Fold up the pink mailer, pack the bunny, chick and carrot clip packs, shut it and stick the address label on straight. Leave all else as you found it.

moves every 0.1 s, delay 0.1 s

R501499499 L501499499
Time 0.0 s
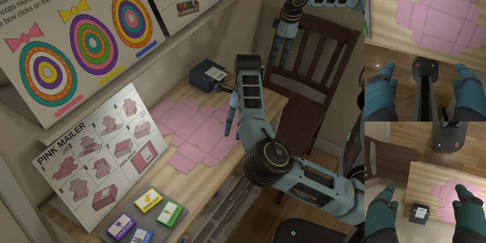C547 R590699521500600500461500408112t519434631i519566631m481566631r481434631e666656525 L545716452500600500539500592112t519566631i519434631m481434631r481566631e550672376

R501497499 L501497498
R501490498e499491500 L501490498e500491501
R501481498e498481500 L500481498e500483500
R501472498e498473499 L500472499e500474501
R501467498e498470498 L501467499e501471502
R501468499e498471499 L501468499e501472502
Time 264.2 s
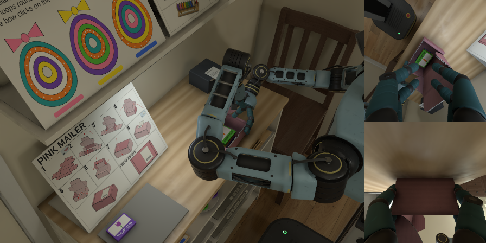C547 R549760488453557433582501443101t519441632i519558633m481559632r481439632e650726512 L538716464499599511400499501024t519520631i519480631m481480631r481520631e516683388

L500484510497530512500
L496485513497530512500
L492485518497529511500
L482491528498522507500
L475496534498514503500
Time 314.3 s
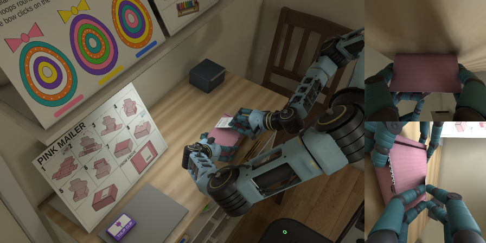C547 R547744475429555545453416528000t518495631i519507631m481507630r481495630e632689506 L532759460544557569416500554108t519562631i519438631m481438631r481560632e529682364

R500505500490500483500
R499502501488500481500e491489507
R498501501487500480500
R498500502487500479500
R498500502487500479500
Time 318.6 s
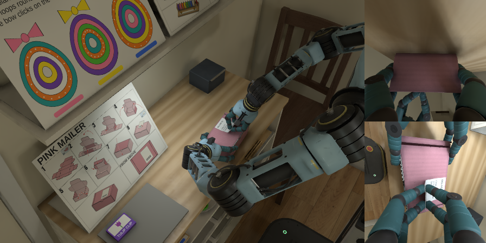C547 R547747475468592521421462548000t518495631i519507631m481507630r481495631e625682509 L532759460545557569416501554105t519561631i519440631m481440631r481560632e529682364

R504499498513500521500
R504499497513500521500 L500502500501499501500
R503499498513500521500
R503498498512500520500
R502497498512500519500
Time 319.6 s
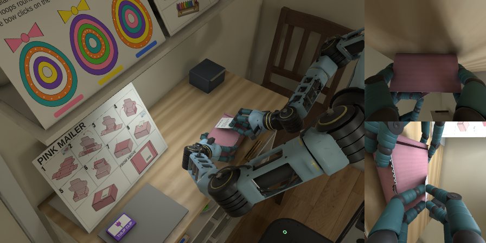C547 R548744475429554545454416528000t518495631i519506631m481507630r481495630e632689506 L532759460545557569416501554105t519561631i519440631m481440631r481560632e529683364

R499492501
R500492501
R501494500500500501500
hold
hold
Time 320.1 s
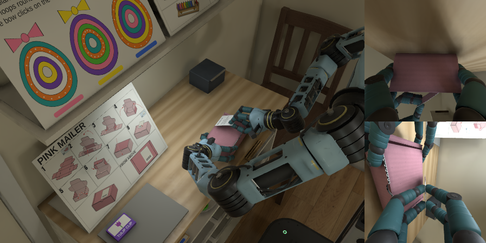C547 R547741475427551546457414526000t518495631i519506631m481506630r481495630e631688507 L532759460545557569416501554105t519561631i519440631m481440631r481559631e529683364

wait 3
R500500500
hold
hold
R502502499
R505504497
R506507496
R506508497500500499500
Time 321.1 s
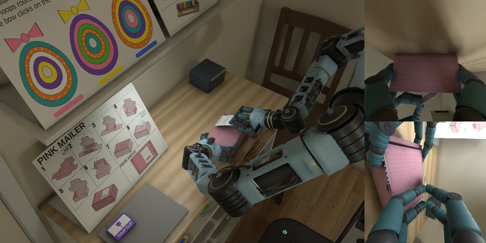C547 R548741475427550546457414526000t518495631i519506631m481506630r481495630e632689506 L532759460545557569416501554105t519561631i519440631m481440631r481559631e529683364

R504509498498500496500
R503510499495500492500
R501508500492500487500
R500506501490500484500e495492507 Li500544501r500467503
R499503501489500482500e493489508
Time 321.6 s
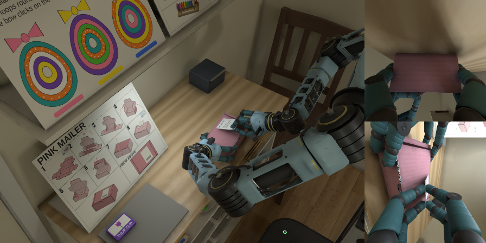C547 R549745474431558544451418530000t518495631i519506631m481506630r481495630e632689506 L532759460545557569416501554105t519561631i519440631m481440631r481560631e529683364

R499501501488500481500
R498500501487500480500
R498500502487500480500
R496500502487500480500
R496499502487500480500
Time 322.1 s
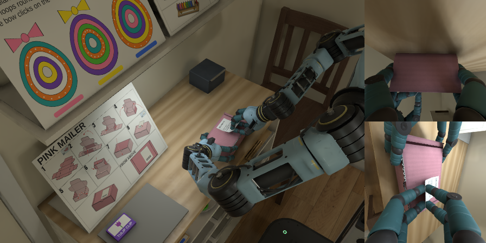C547 R549747474450581532431441542000t518495631i519506631m481506630r481495630e629685509 L532759460544557569416501554105t519561631i519440631m481440631r481560631e529683364

R496499502487500479500
R496499503487500479500e482489500
R495500503487500479500
R495500503487500480500
R495500503487500480500
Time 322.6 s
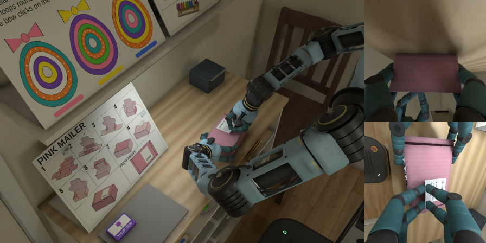C547 R548747475477596515418472550000t518495631i519506631m481506630r481495630e623681509 L532759460544557569416501554105t519561631i519440631m481440631r481560631e529683364

R496501503488500481500
R497500502491500487500i500486493m500489495r500510496
R498500501495500493500
R500499500
R501499499
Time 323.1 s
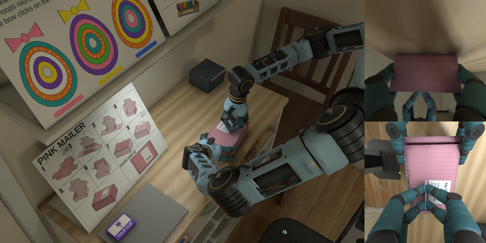C547 R546748476500600500415500553000t518495631i519506631m481507630r481495630e616679505 L532759460544557569416501554105t519561631i519440631m481440631r481560631e529683364

hold
hold
R500502500499500498500t501515493i500476485m500478487r500521488
R500503500497500495500t500515492
R500505500496500493500t500505498i500491496m500492497r500507497
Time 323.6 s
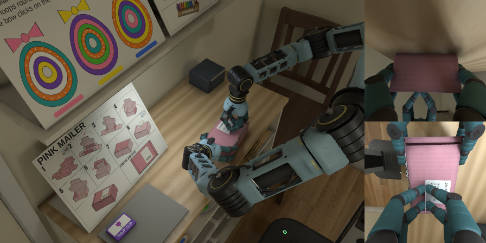C547 R546748476501600500415501553000t518495631i519506631m481506630r481495630e615679505 L532759460544557569416501554105t519561631i519440631m481440631r481560631e529683364

R500507500495500493500t500498500i500501500m500501500r500498500
R500509500496500494500t500496500i500503500m500504500r500496500 Li500545501r500468503
R501510500497500496500t500499500i500501500m500501500r500499500
R501509500t500497501i500502500m500502500r500496501
R501508500t500490502i500506500m500506500r500490502
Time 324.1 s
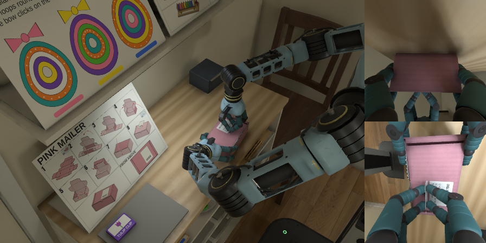C547 R546749476509599494415511552000t518495629i519509631m481509630r481495628e612679502 L532759460544557569416501554105t519561631i519440631m481440631r481560631e529683364

Rt500487502i500507499m500508500r500487503
Rt500486503i500505500m500505500r500485504
Rt501490502i500502500m500501500r500487504
Rt501497501i500499500r500496502
Rt500511496i500491497m500491497r500515495
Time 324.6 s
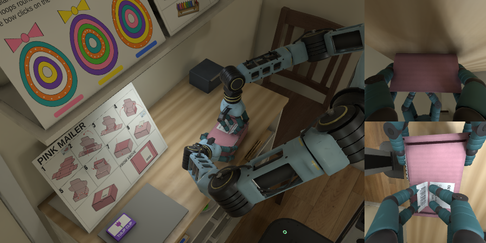C547 R546750476510599493416512552016t518482631i519514630m481515630r481481631e612679502 L532759460544557569416501554105t519561631i519440631m481440631r481560631e529683364

Rt500522491i500479490m500479491r500532484
Rt500527486i500466477m500466478r500540474
Rt500513493i500479487m500479487r500522487 L501502500
R503502499t500499501i500494497m500494497r500501500
R505502497t500493503i500503501m500502501r500492504
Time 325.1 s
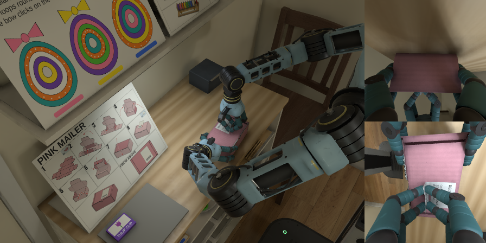C547 R546750476510599494416512552000t519495626i519506627m481507627r481496625e612679502 L532759460545557569416501554105t519561631i519440631m481440631r481560631e529683364

R506502497t500491503i500505502m500505501r500490504
R505502497t500495502i500503501m500502501r500494503
R504501498t500496501i500504501m500503501r500494502
R505500497t500493501i500509501m500508501r500491501
R506500497500500500500t500487501i500516502m500515502r500485501
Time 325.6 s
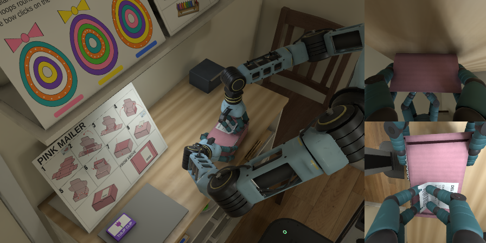C547 R547751475510599494416512552005t518488629i519509628m481510628r481489629e612680502 L532759460545557569416501554105t519561631i519440631m481440631r481560631e529683364

R506500497500500501500t500487502i500517504m500516504r500486502
R505500497t500483502i500522504m500521504r500482502
R504500498501500501500t500492501i500517503m500519503r500486501
R502499500501500501500t500499500i500515502r500496500
R502497500501501501500t500504500i500512502m500512502r500503500
